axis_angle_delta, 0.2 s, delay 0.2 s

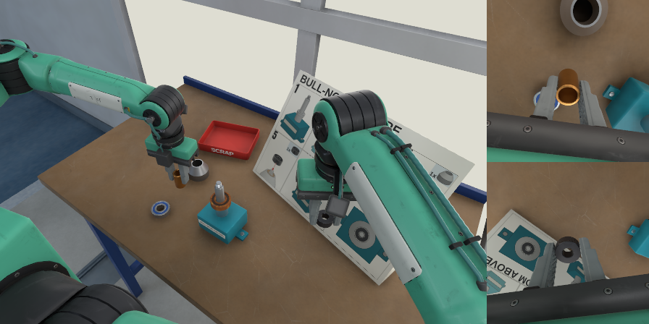R 407 -444 1014, 0 -1 -100, -31 95 -1, 29. L 495 -79 893, 0 0 -100, 0 -100 0, 26. Base. Camera 47 -446 1480, 66 28 -70, 37 -93 -2

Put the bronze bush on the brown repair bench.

right position: 0.0 0.0 0.0; gripper: 1.9
left position: 0.1 0.1 -4.1; gripper: 5.2
base: 0.0 0.0 0.0
